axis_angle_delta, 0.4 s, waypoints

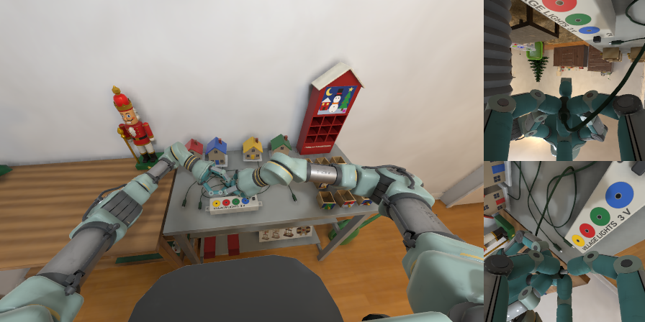R 491 -15 131, 34 58 -74, -94 11 -33, 12, tips 0 -14 132, 11 6 132, -13 8 133. L 496 -7 141, -53 -79 -31, 80 -33 -51, 8, tips 0 12 132, 11 -6 132, -10 -6 132. Base. Camera 109 -10 638, 72 -8 -69, -11 -99 0

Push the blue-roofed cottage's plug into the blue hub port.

right position: 0.0 0.0 0.0; rotation: -0.70 0.70 -0.14 0.4; gripper: 1.4; thumb: 0.0 -0.2 0.0; index: 0.2 0.1 0.0; middle: -0.1 0.1 0.0
left position: 0.0 0.0 0.0; rotation: -0.74 -0.63 -0.25 0.5; gripper: 0.0; thumb: 0.0 -0.5 -0.3; index: -0.8 0.5 -0.5; middle: 0.8 0.4 -0.5
base: 0.0 0.0 0.0
